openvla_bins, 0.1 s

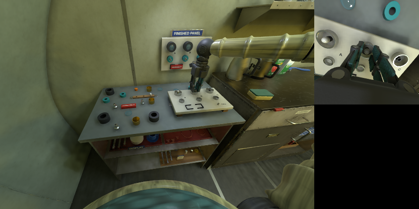R 245 -107 677, 0 77 64, 99 -9 11, 27. Base. Head -8 40. Camera 438, 0 -76 -64

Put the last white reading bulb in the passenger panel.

128 126 126 128 128 128 60 128 128 128 128 128
